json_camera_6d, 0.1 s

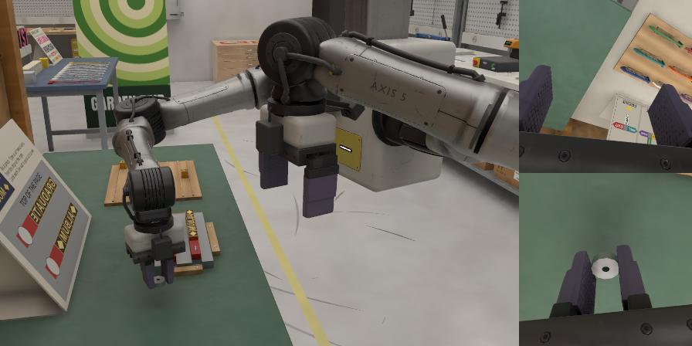R -187 190 956, 0 94 34, 87 -16 46, 24. L 44 22 653, 0 94 34, 47 30 -83, 94. Base. Camera 551, 0 -94 -34
{"right": {"position": [-0.187, 0.190, 0.956], "rotation": [-0.489, -0.294, 0.821, 0.872, -0.165, 0.460], "gripper": 0.024}, "left": {"position": [0.044, 0.022, 0.653], "rotation": [0.881, -0.161, 0.444, 0.472, 0.297, -0.830], "gripper": 0.094}, "base": [0.000, 0.000, 0.000]}

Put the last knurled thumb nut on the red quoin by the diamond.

{"right": {"position": [-0.180, 0.169, 0.970], "rotation": [-0.755, -0.222, 0.617, 0.656, -0.255, 0.711], "gripper": 0.015}, "left": {"position": [0.044, 0.022, 0.654], "rotation": [0.881, -0.161, 0.444, 0.472, 0.297, -0.830], "gripper": 0.094}, "base": [0.000, 0.000, 0.000]}
